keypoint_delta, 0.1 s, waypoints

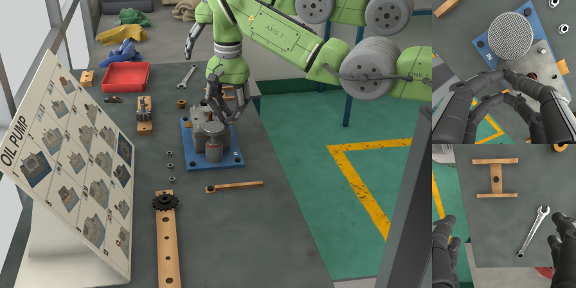R -18 495 1274, 0 100 0, -99 0 -13, 126, tips 18 -74 147, 18 74 146, -18 74 147, -18 -75 147. L 20 513 921, 0 100 0, -90 0 43, 0, tips 19 6 146, 18 -8 146, -18 -5 146, -18 5 146. Base. Camera 606, -1 54 84, 100 2 0

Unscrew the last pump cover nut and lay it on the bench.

R500500500t500500499i500500500m500501500r500500500 L495500502498500496501500505t500497497i500508495m500506496r500494496 B500500500
